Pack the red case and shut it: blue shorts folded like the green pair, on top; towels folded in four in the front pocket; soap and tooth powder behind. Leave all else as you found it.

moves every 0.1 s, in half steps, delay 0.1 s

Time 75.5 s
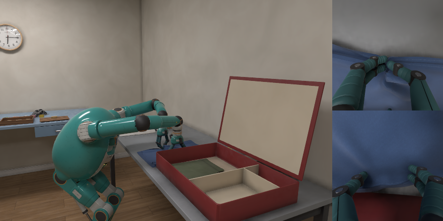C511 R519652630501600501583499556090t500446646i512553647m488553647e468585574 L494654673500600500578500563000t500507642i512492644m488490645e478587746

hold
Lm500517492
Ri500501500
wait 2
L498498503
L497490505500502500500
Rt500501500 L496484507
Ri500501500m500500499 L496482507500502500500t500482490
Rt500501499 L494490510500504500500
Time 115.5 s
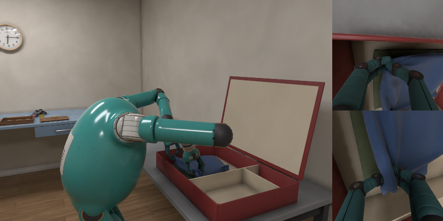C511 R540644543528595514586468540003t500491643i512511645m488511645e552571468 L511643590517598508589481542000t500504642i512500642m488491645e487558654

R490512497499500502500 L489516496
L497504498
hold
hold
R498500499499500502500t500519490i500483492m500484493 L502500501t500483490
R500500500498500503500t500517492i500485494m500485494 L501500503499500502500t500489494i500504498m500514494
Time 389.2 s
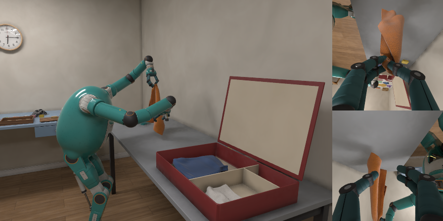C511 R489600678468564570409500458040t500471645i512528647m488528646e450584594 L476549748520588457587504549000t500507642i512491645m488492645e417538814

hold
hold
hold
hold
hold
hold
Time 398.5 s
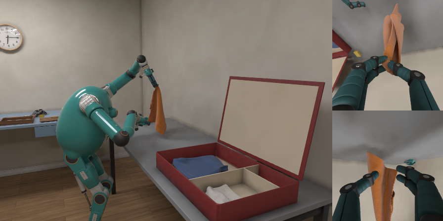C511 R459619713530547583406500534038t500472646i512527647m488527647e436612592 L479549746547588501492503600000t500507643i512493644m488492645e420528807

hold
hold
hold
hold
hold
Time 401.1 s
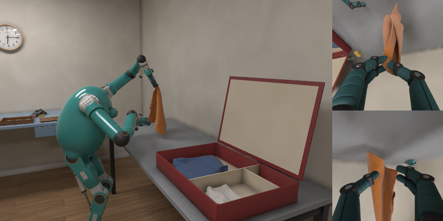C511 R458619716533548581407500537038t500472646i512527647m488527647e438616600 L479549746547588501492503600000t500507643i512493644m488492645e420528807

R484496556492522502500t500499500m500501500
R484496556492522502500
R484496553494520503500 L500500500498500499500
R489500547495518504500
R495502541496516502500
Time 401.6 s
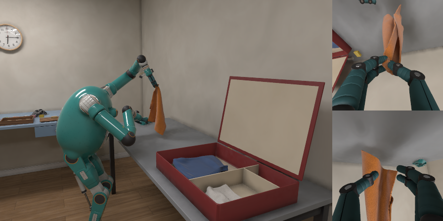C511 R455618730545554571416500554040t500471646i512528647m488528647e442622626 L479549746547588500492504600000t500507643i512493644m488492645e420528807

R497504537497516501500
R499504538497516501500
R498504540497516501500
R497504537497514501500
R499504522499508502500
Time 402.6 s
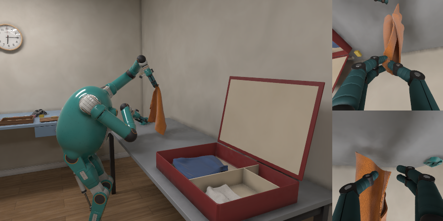C511 R454620743556557560427500568040t500471646i512528647m488528647e441622644 L479549746547588500492504600000t500507643i512493644m488492645e420528807

R524502518i500499500
R530504524
R529504526t500502500i500498500m500498500
R525502521t500504499i500497499m500497499
R517502514t500502500i500498500m500498500
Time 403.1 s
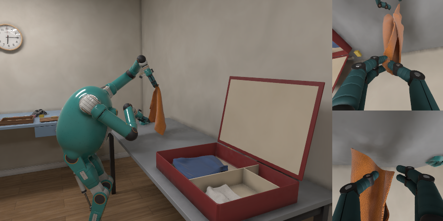C511 R461621748556557560427500568037t500473646i512527647m488526647e442620647 L479549746547588500492504600000t500507643i512493644m488492645e420528807

R515504511t500505499i500496499m500496499
R513504510t500501500i500499500m500499500
R510502506t500504499i500497499m500496499
R503500502t500499501i500500501m500500501
hold
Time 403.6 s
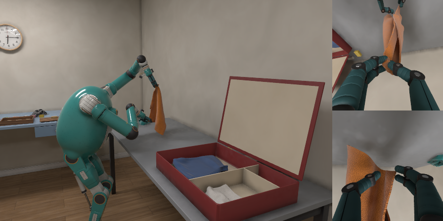C511 R464621750556557560427500568029t500477645i512523646m488523646e443619648 L479549746547588500492504600000t500507643i512493644m488492645e420528807

Rt500501501i500499501m500499501
Rt500504499i500497499m500497499
Rt500502500i500498500m500497500
Rt500503499i500498499m500497499
Rt500511496i500491497m500491497
Rt500503500i500496500m500497500
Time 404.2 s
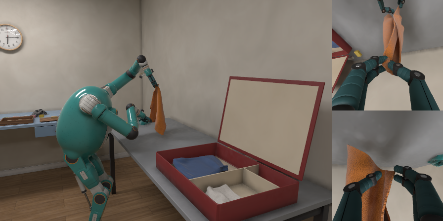C511 R464621750556557560427500568023t500480645i512521646m488520646e443619648 L479549746547588500492504600000t500507643i512493644m488492645e420528807

Rt500507498i500494499m500494499
Rt500496502i500502501m500502501
Rt500503500i500498500m500497500
Rt500497502i500501501m500501501
Rt500503500i500498500m500498500
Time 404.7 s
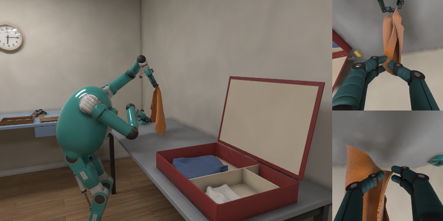C511 R464621750556557560427500568013t500485644i512516646m488515646e443619648 L479549746547588500492504600000t500507643i512493644m488492645e420528807

Rt500513495i500490497m500490497
Rt500501500i500500501m500500501
Rt500496502i500501501m500502501
Rt500496503i500502502m500501502
Rt500504499i500496499m500496499
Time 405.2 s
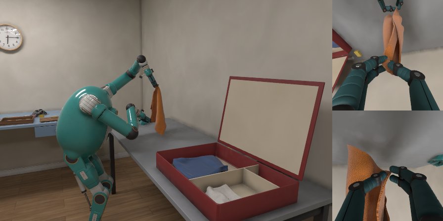C511 R464621750556557560427500568009t500487645i512514646m488513646e443619648 L479549746547588500492504600000t500507643i512493644m488492645e420528807

Rt500516493i500488495m500487495
Rt500501500i500499500m500499500
Rt500504499i500497499m500496499
Rt500510495i500494498m500491496
Rt500511495i500492497m500490496
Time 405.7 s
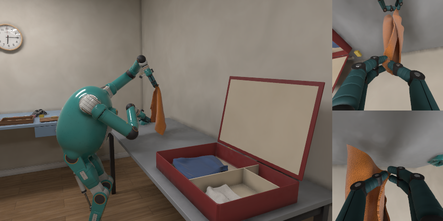C511 R464621750556557560427500568000t500493643i512508644m488509645e443619648 L479549746547588500492504600000t500507643i512493644m488492645e420528807

Rt500518490i500488495m500484493
Rt500520488i500488494m500482491
Rm500481491
Rt500519488i500490495
hold
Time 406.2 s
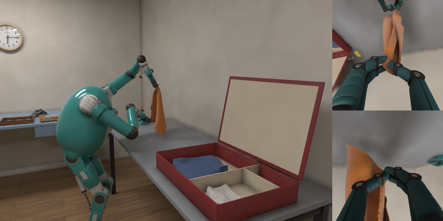C511 R464621750556557560427500568000t500496642i512501642m488508645e443619648 L479549746547588500492504600000t500507643i512493644m488492645e420528807

hold
hold
hold
hold
hold
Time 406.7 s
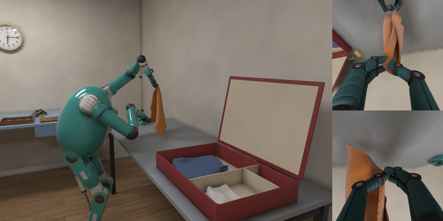C511 R464621750556557560427500568000t500496642i512501642m488508645e443619648 L479549746547588500492504600000t500507643i512493644m488492645e420528807

hold
hold
hold
hold
hold
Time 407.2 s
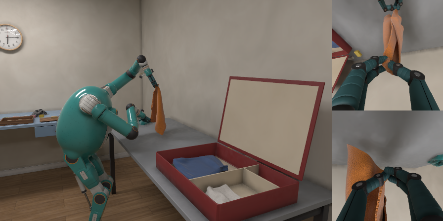C511 R464621750556557560427500568000t500496642i512501642m488508645e443619648 L479549746547588500492504600000t500507643i512493644m488492645e420528807

hold
hold
hold
hold
hold
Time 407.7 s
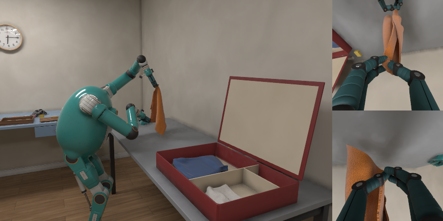C511 R464621750556557560427500568000t500496642i512501642m488508645e443619648 L479549746547588500492504600000t500507643i512493644m488492645e420528807

hold
hold
hold
hold
hold
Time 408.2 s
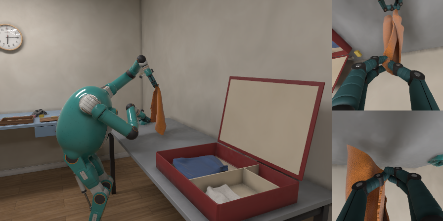C511 R464621750556557560427500568000t500496642i512501642m488508645e443619648 L479549746547588500492504600000t500507643i512493644m488492645e420528807

hold
hold
hold
hold
hold
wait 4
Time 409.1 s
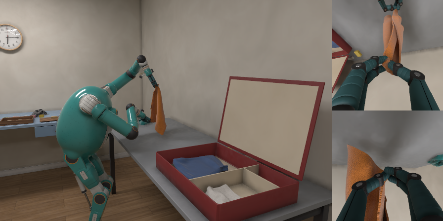C511 R464621750556557560427500568000t500496642i512501642m488508645e443619648 L479549746547588500492504600000t500507643i512493644m488492645e420528807

hold
hold
hold
hold
hold
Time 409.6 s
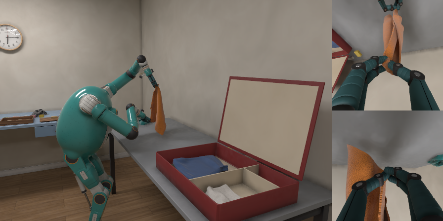C511 R464621750556557560427500568000t500496642i512501642m488508645e443619648 L479549746547588500492504600000t500507643i512493644m488492645e420528807

hold
hold
hold
hold
hold
hold
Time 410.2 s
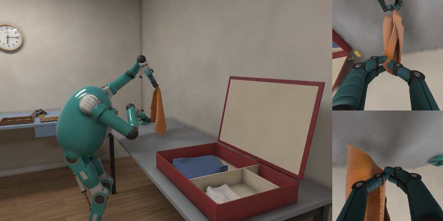C511 R464621750556557560427500568000t500496642i512501642m488508645e443619648 L479549746547588500492504600000t500507643i512493644m488492645e420528807

hold
hold
R497500501500506500500
R496498500501510498500t500514492i500494497m500486494
R494498499501510498500t500501498i500504501m500497498
R494498499501510498500t500491502i500511504m500505501
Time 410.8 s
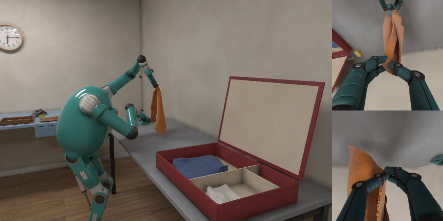C511 R463621750559556558430500572000t500495642i512502643m488508645e442620650 L479549746547588500492504600000t500507643i512493644m488492645e420528807

R494500499501512498500t500484503i500517504m500512502
R495500501502512497500t500487504i500510503m500509502
R495500501502510497500t500487502i500512501m500512501
R494498499501510498500t500496500i500505500m500504500
R495498497501512498500t500492500i500510500m500508500
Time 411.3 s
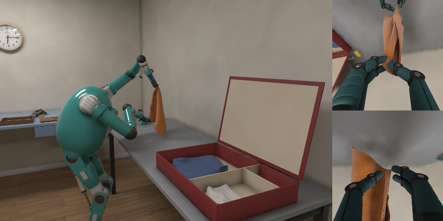C511 R462621750566554552438500578025t500478646i512519647m488521647e439621653 L479549746547588500492504600000t500507643i512493644m488492645e420528807

R496498500501512498500t500498500i500504500m500503500
R495500501501510498500t500492500i500509500m500509500
R496500500501510498500i500507500
R496500500
hold
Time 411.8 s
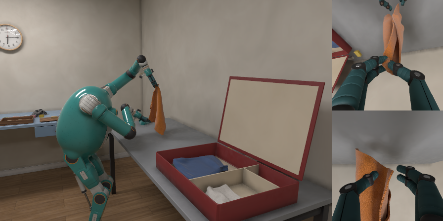C511 R461620750571553546445500584043t500469646i512530647m488530647e437622657 L479549746547588500492504600000t500507643i512493644m488492645e420528807

hold
hold
hold
hold
hold
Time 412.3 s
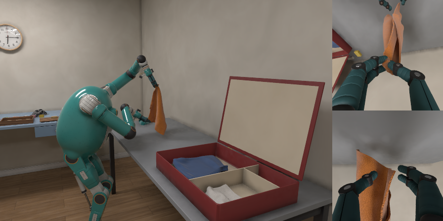C511 R461620750571553546445500584044t500469646i512530647m488531647e437622657 L479549746547588500492504600000t500507643i512493644m488492645e420528807

hold
hold
hold
hold
hold
hold
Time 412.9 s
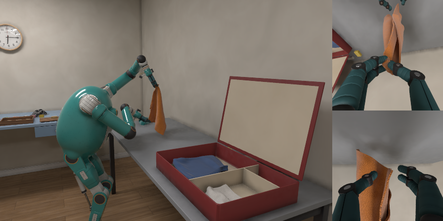C511 R461620750571553546445500584045t500469646i512530647m488531647e437622657 L479549746547588500492504600000t500507643i512493644m488492645e420528807

R506500506t500501500i500498500m500498500
R511502509t500505499i500497499m500496499
R514502512t500503500i500497500m500496500
R514502512t500508498i500495499m500494499
R514502512t500502500i500498500m500497500
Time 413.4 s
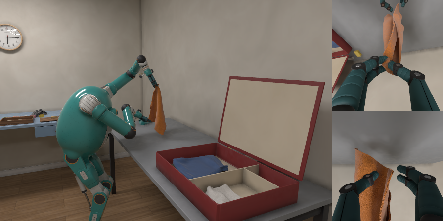C511 R463621752571553546445500584038t500472645i512528646m488527646e438621658 L479549746547588500492504600000t500507643i512493644m488492645e420528807

R512502511t500507498i500495499m500495499
Rt500514496i500489497m500489497
Rt500498501i500500501m500501501
R500500500m500504501
Rt500494503i500502502m500503502
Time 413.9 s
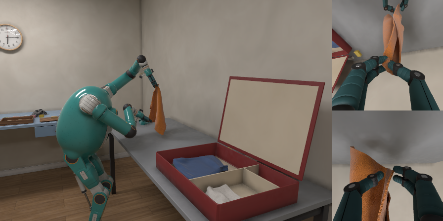C511 R465621754571553546445500584024t500480644i512521646m488521646e438620659 L479549746547588500492504600000t500507643i512493644m488492645e420528807

Rt500499501
Rt500504500i500496500m500496500
Rt500504499i500497499m500497499
Rt500512496i500491497m500491497
Rt500504499i500497499m500497499
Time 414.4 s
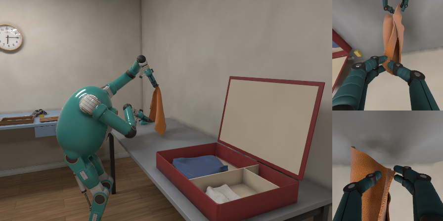C511 R465621754571553546445500584023t500480645i512520646m488520646e438620659 L479549746547588500492504600000t500507643i512493644m488492645e420528807

Rt500508498i500494499m500493499
Rt500497501i500502501m500502501
Rt500507498i500495499m500495499
Rt500513495i500489497m500490497
Rt500516493i500487495m500487495
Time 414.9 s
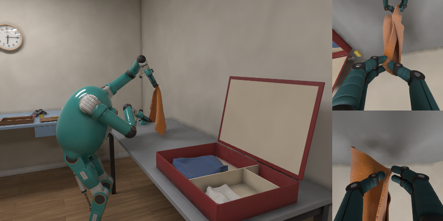C511 R465621754571553546445500584009t500488643i512514645m488514645e438620659 L479549746547588500492504600000t500507643i512493644m488492645e420528807

Rt500517492i500485494m500485494
Rt500516492i500487495m500486494
Ri500487495m500485494
Rt500515492i500487495m500485494
Rt500516492
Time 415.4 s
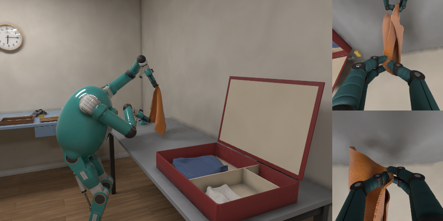C511 R465621754571553546445500584000t500495641i512507643m488509644e438620659 L479549746547588500492504600000t500507643i512493644m488492645e420528807

Rt500516491i500487494m500484493
Rt500517491i500486494
hold
Rt500517490
Rm500483492
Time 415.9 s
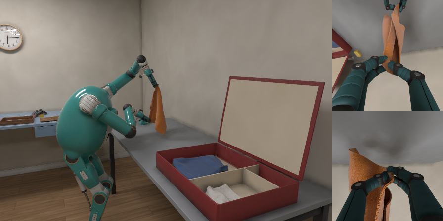C511 R465621754571553546445500584000t500496642i512506644m488509645e438620659 L479549746547588500492504600000t500507643i512493644m488492645e420528807

Rt500517490i500485493
hold
hold
hold
hold
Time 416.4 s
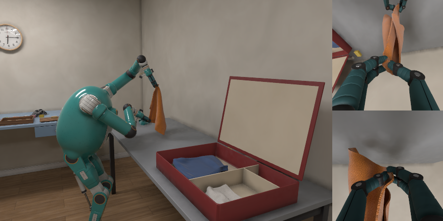C511 R465621754571553546445500584000t500496642i512506644m488509645e438620659 L479549746547588500492504600000t500507643i512493644m488492645e420528807

hold
hold
hold
hold
hold
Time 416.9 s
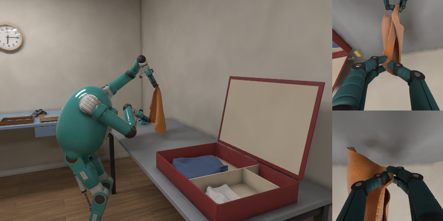C511 R465621754571553546445500584000t500496642i512506644m488509645e438620659 L479549746547588500492504600000t500507643i512493644m488492645e420528807

hold
hold
hold
hold
hold
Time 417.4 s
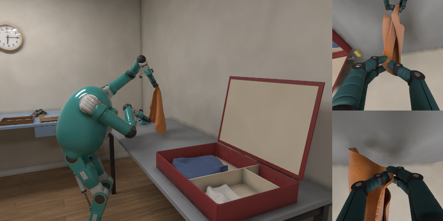C511 R465621754571553546445500584000t500496642i512506644m488509645e438620659 L479549746547588500492504600000t500507643i512493644m488492645e420528807

hold
hold
R496492486499490502500 L497500505502510501500
R493484473498480503500 L492502509502518501500
R492480466498474503500 L492502509502522501500
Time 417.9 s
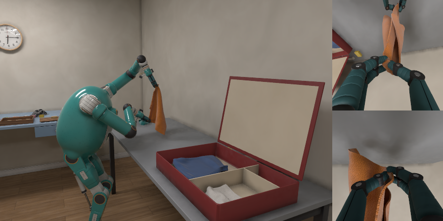C511 R465620752568554550441500581000t500496642i512506644m488509645e440620655 L478549747547588498497503600000t500507643i512493644m488492645e419529808

R493480468498474503500 L492502509502524501500
R493480468495474504500m500483492 L494502510502524501500
R493480468495474504500 L492504509501522503500
R493480468498474503500t500518490 L492504509501522503500
R493480468498474503500 L492504509502524501500
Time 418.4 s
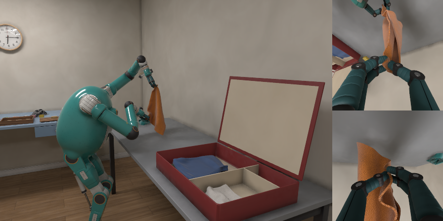C511 R462615743553557563423500564000t500496642i512505644m488508645e445618641 L476550749544589490518502598000t500507643i512493644m488492645e415532813

R500474463496474502500 L488506514500526500500
R508466458495472501500m500482492 L481512517500528500500
R511466456495472501500i500485493 L480514519500528500500
R511466456496470502500t500518489 L481514517500528500500
R511464456496470502500 L482514515500530500500
